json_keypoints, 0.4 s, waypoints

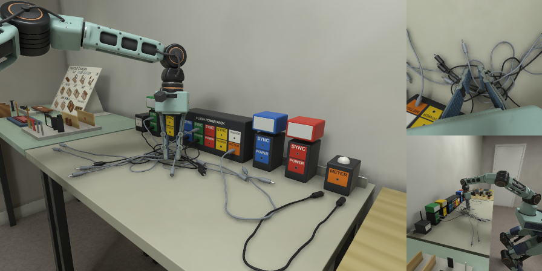R 613 14 43, -10 -9 -99, -65 76 0, 22. Base. Camera 115 -565 312, 71 65 -27, 68 -74 2
{"arm": {"points": [625.3, 25.3, 162.2, 626.5, -1.8, 43.4, 599.2, 30.4, 43.3]}, "base": [0.0, 0.0, 0.000]}

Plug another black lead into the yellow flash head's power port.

{"arm": {"points": [631.6, 23.2, 197.1, 631.7, -6.4, 78.9, 602.4, 24.0, 78.8]}, "base": [0.3, 0.0, 0.000]}
